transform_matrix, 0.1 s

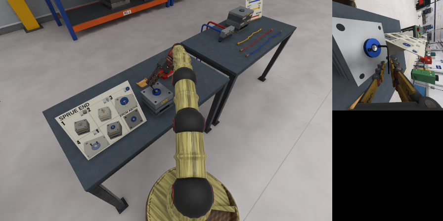R 635 -407 180, 14 81 -56, 24 52 82, 16. Camera 29 126 909, 41 -46 -79, -75 -66 0
matrix: -0.961 0.239 0.142 0.635 0.251 0.522 0.815 -0.407 0.121 0.818 -0.562 0.180; gripper: 0.016

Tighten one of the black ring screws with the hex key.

matrix: -0.960 0.250 0.122 0.636 0.256 0.620 0.742 -0.406 0.110 0.744 -0.659 0.182
